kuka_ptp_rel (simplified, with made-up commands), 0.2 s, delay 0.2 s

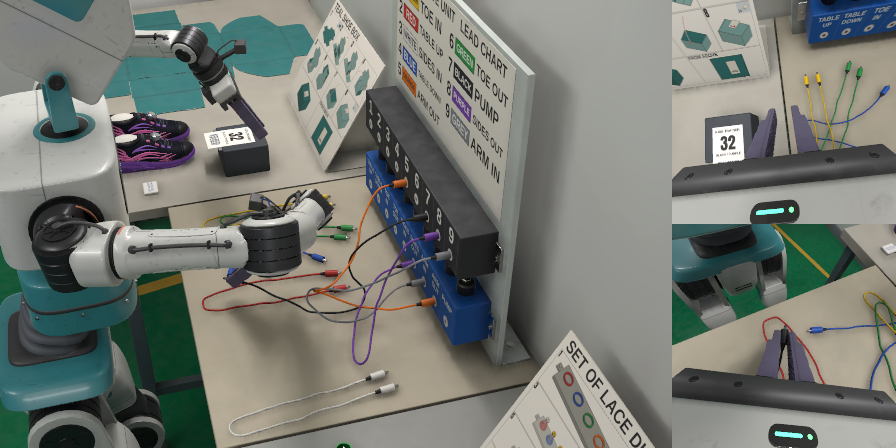R joints 98 24 -118 94 -39 63 82, 329 -9 913, -52 38 -76, 58 81 0, 12. L joints 64 84 -54 126 73 -77 42, 463 361 1022, 51 -1 -86, -1 -100 0, 26. Torso joints 382. Base. Camera 144 -1413 2047, 22 78 -58, 96 -28 -2

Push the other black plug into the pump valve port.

R: PTP_REL {A1 -0.04, A2 -4.47, A3 0.86, A4 -5.62, A5 -3.95, A6 11.77, A7 -13.74}
R: GRIP(0.3)
